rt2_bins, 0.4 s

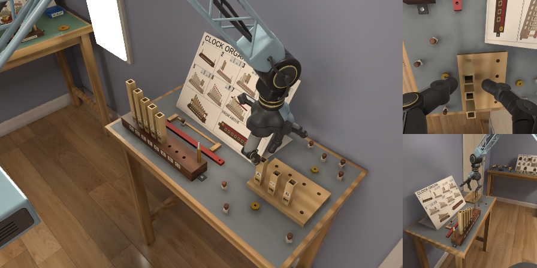R 698 -318 148, 6 -1 -100, 98 -17 6, 38, tips 0 -32 175, 30 124 158, 0 30 178, -30 124 157. Camera 124 -609 796, 54 49 -68, 67 -74 0

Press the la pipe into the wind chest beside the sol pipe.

0 128 128 120 129 129 131 192 128 128 128 128 128 128 128 127 128 128 128 128
